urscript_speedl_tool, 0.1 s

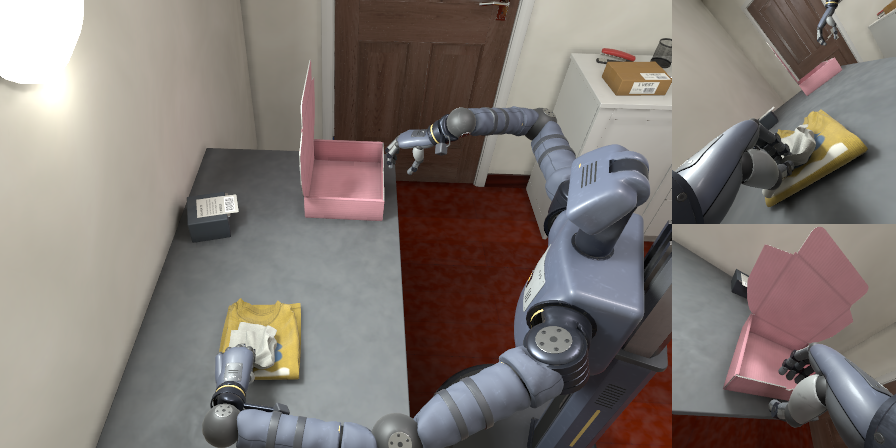R 193 914 1156, -16 98 6, -91 -17 37, 39, tips 15 20 124, 21 74 125, 4 74 125, -13 75 122, -28 76 109. L -182 1024 595, -1 86 50, 2 50 -86, 0, tips 16 -42 123, 22 -55 126, 4 -53 125, -13 -49 122, -28 -50 110. Base. Camera 1879, 1 70 71, 100 -1 0

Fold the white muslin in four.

speedl(in_tool([0.000, 0.000, 0.000, 0.00, 0.00, 0.00]), a=5) # right
rq_move(151) # right
set_thumb([0.000, 0.000, 0.000]) # right
set_index([0.000, 0.000, 0.000]) # right
set_middle([0.000, 0.000, 0.000]) # right
set_ring([0.000, 0.000, 0.000]) # right
set_little([0.000, 0.000, 0.000]) # right
speedl(in_tool([0.005, -0.035, -0.035, -0.13, 0.00, 0.00]), a=5) # left
rq_move(255) # left
set_thumb([0.000, 0.000, 0.000]) # left
set_index([0.000, 0.000, 0.000]) # left
set_middle([0.000, 0.000, 0.000]) # left
set_ring([0.000, 0.000, 0.000]) # left
set_little([0.000, 0.000, 0.000]) # left
set_base([0.000, 0.000, 0.00])
